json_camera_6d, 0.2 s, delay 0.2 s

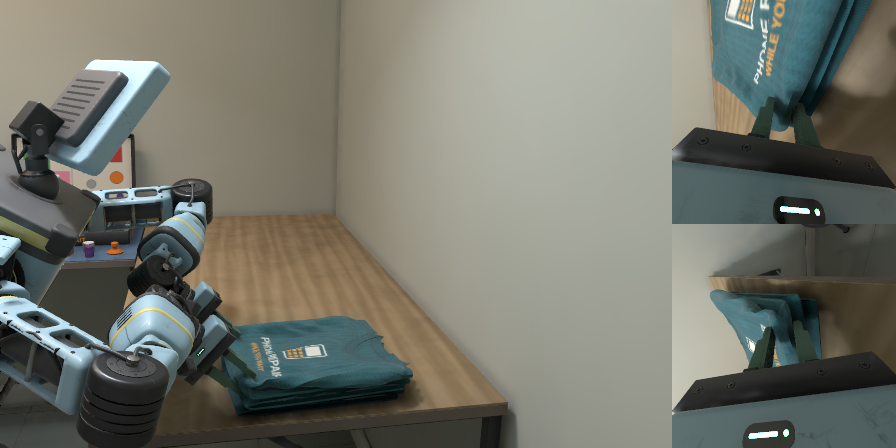R -170 282 1186, 66 64 40, -68 73 -5, 27. L -223 238 1362, 67 64 39, -68 74 -5, 27. Base. Camera 1425, 3 -97 -24
{"right": {"position": [-0.170, 0.282, 1.186], "rotation": [0.326, 0.240, -0.915, -0.680, 0.732, -0.050], "gripper": 0.027}, "left": {"position": [-0.223, 0.238, 1.362], "rotation": [0.318, 0.231, -0.920, -0.675, 0.736, -0.048], "gripper": 0.027}, "base": [0.000, 0.000, 0.000]}

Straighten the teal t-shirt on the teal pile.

{"right": {"position": [-0.189, 0.283, 1.180], "rotation": [0.318, 0.239, -0.918, -0.716, 0.695, -0.067], "gripper": 0.027}, "left": {"position": [-0.242, 0.238, 1.357], "rotation": [0.309, 0.232, -0.922, -0.718, 0.693, -0.067], "gripper": 0.027}, "base": [0.000, 0.000, 0.000]}
